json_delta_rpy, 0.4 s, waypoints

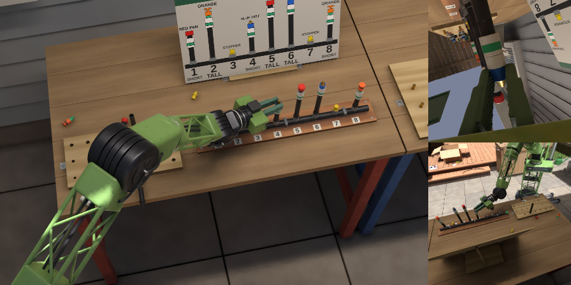R 1148 -437 143, 76 -62 -20, 63 77 0, 16. Base. Camera 92 -615 1736, 47 18 -87, 33 -94 -1

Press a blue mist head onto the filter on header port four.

{"arm": {"grip": 0.32}}
